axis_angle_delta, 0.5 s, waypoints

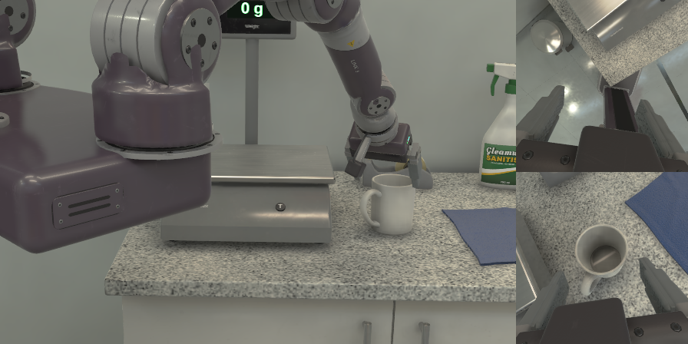R 683 -21 120, 58 24 -78, 38 -92 0, 94. L 346 228 348, 0 0 -100, 0 -100 0, 94. Camera -412 -824 527, 67 69 -29, 72 -69 1

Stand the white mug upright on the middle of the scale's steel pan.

right position: 5.0 1.9 -5.8; rotation: -0.36 -0.88 -0.31 0.8
left position: 0.0 0.0 0.0
